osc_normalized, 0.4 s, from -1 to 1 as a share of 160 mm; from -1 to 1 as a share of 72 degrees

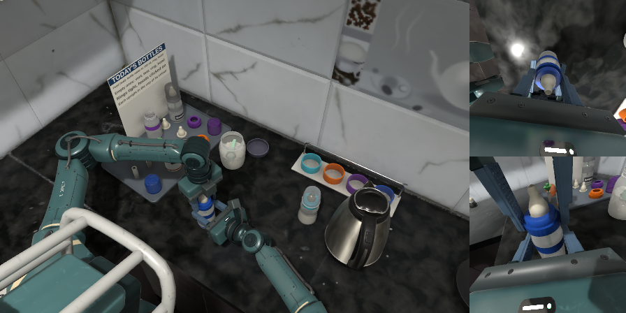R 435 233 69, 0 96 -26, 100 0 0, 53. L 435 228 112, 0 -1 -100, 100 -7 0, 51. Base. Camera 88 -248 998, 45 45 -77, 69 -72 -2

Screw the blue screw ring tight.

[0.000, 0.000, 0.000, 0.000, 0.000, 0.000, 0.17, -0.002, 0.001, -0.004, 0.003, -0.003, -0.595, 0.21, 0.000, 0.000, 0.000]
